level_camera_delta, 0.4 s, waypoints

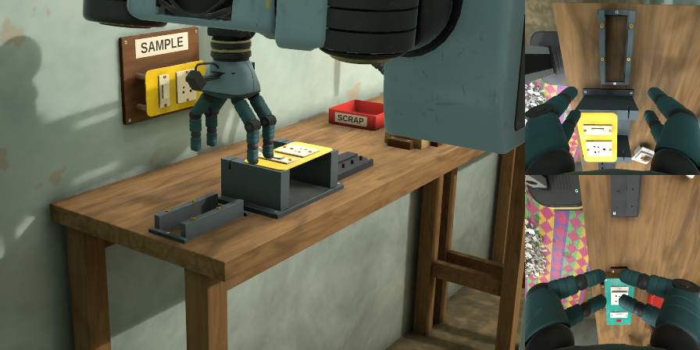R 261 292 1484, 0 100 0, -79 0 62, 14, tips 19 -15 109, 19 15 109, -19 15 109, -19 -15 110. L -46 328 1163, 0 100 -1, -79 0 61, 94, tips 19 55 131, 19 -55 131, -19 -55 131, -19 55 131. Base. Camera 434, 0 31 95, 100 0 0

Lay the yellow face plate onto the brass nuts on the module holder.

R500500499500500500499t500500500i500500500m500500500r500500500 L587500565501498500499t500499500i500499501m500500500r500500501 B500500500
